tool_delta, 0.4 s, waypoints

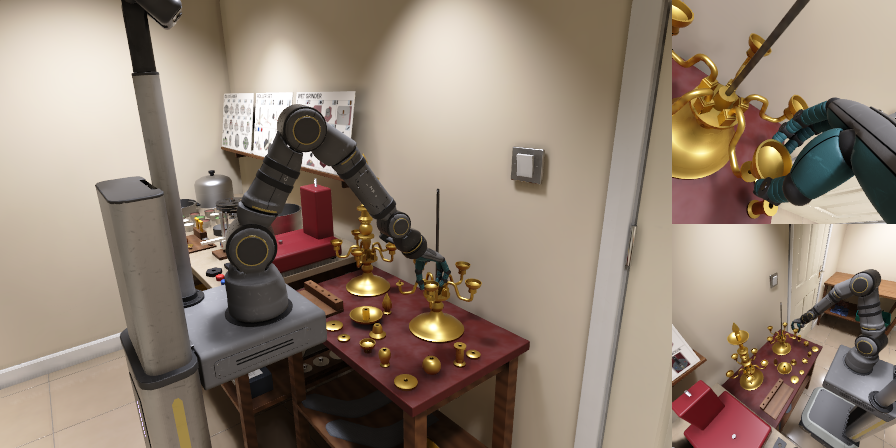R 215 511 1055, 2 100 4, 95 -3 32, 36, tips 12 14 105, 20 62 105, 5 63 105. Base. Camera 704, -2 31 95, 100 6 0

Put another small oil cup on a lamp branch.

R501500503500500500485t502514498i499494499m500492498
